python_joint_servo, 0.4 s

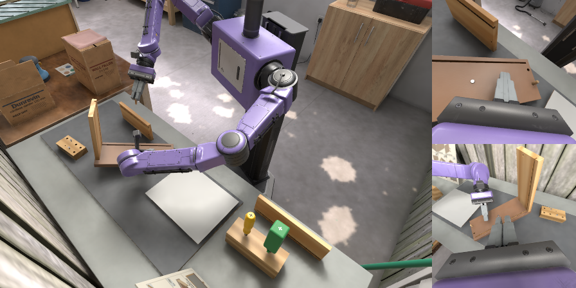R joints 143 48 32 130 37 12 63, 506 -81 996, 57 62 -54, 78 -61 13, 6. L joints 74 28 90 60 102 99 -133, 521 68 822, -45 -63 -64, -81 58 -1, 0. Torso joints 698. Base. Camera 644 773 1624, -35 -58 -74, -88 48 4
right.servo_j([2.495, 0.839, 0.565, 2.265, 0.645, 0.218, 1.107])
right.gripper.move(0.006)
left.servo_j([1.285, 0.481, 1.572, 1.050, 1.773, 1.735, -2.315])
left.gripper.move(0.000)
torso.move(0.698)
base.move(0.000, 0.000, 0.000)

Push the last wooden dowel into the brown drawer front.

right.servo_j([2.010, 0.860, 0.860, 2.357, 0.170, 0.529, 1.156])
right.gripper.move(0.000)
left.servo_j([1.282, 0.473, 1.565, 1.037, 1.767, 1.734, -2.317])
